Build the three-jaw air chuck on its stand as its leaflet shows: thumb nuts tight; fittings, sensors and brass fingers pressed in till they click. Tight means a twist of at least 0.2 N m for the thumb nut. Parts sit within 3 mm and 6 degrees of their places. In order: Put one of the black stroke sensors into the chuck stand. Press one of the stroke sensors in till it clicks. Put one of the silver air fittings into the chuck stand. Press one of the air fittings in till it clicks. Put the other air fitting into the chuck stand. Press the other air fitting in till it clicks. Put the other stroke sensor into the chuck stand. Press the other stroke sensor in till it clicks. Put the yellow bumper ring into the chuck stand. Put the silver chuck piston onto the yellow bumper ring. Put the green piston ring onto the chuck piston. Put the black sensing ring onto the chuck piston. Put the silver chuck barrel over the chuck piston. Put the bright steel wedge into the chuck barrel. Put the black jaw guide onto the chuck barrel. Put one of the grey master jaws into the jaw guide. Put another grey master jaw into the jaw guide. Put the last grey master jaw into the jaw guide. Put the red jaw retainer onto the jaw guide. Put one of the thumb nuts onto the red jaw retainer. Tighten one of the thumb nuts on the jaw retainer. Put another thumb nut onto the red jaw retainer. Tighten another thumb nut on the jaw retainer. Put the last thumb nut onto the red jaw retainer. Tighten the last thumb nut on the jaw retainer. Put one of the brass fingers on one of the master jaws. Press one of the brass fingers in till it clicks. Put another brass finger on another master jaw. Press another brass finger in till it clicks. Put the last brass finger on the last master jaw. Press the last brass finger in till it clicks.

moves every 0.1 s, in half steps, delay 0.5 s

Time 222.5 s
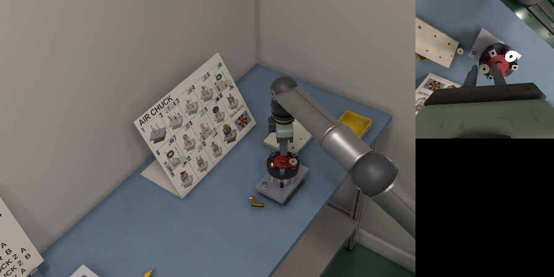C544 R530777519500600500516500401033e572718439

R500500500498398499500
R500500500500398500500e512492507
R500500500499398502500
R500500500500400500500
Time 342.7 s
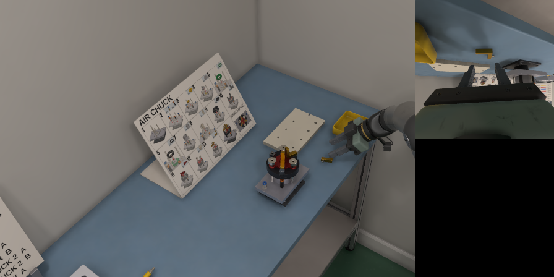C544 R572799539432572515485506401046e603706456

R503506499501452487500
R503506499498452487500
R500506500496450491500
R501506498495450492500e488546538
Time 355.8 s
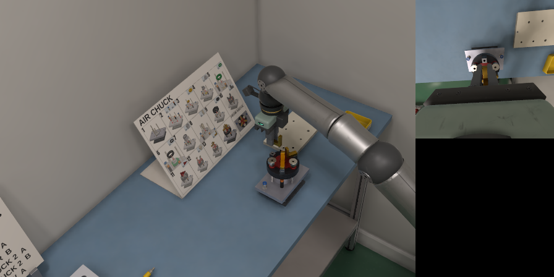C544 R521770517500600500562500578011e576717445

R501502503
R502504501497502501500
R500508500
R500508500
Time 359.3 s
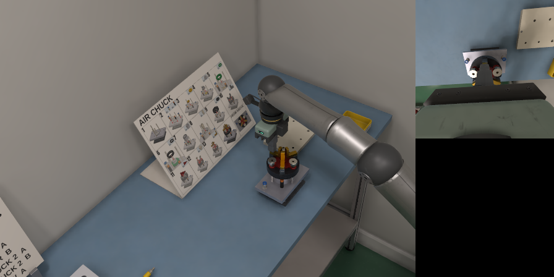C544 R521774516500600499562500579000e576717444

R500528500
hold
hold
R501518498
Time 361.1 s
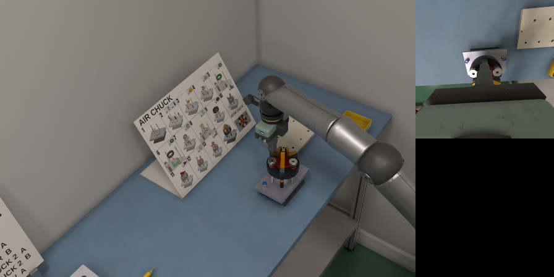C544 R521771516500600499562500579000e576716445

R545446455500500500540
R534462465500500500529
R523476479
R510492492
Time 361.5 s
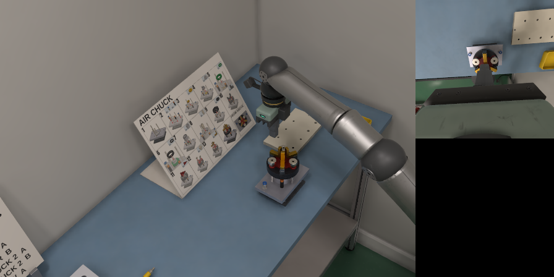C544 R525753513500600500562500578000e581711443

hold
R500500500
hold
hold
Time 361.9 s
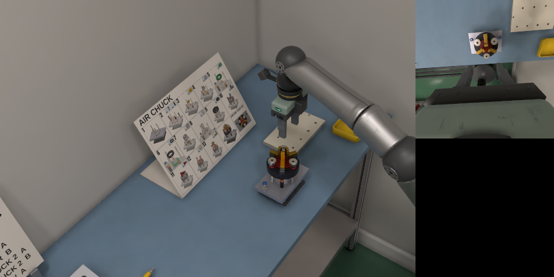C544 R533742505499600500562500578060e587702434

hold
hold
hold
hold
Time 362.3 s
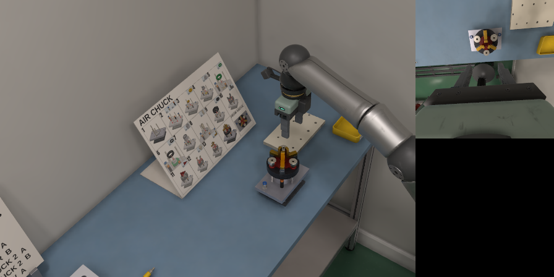C544 R534742504500600500562500578060e588702434

hold
hold
hold
hold
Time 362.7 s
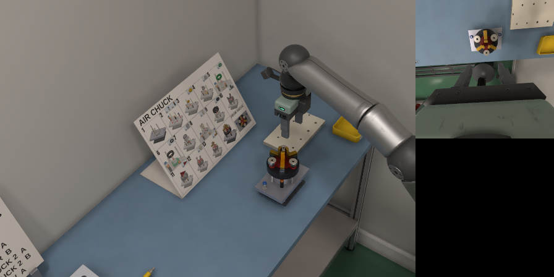C544 R534742504500600500562500578060e588702434

hold
hold
hold
hold
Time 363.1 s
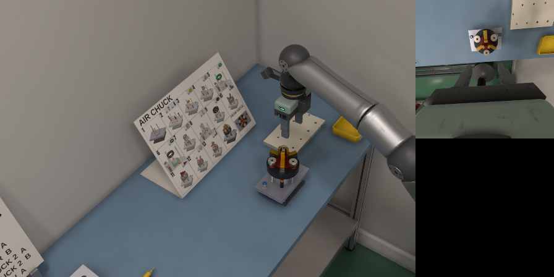C544 R534742504500600500562500578060e588702434

done
